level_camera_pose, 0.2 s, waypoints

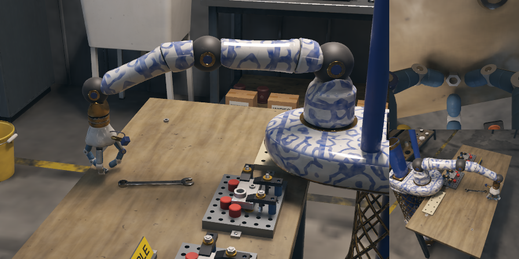R -286 933 1660, 1 100 1, -88 2 -47, 28, tips 0 -22 132, 19 11 133, -19 11 132. Base. Camera 944, -1 44 90, 100 2 0
R428733665501600501412502453028t500500500i500500500m500500500 B500500500

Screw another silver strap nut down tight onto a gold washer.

R428736665500600501412501453028
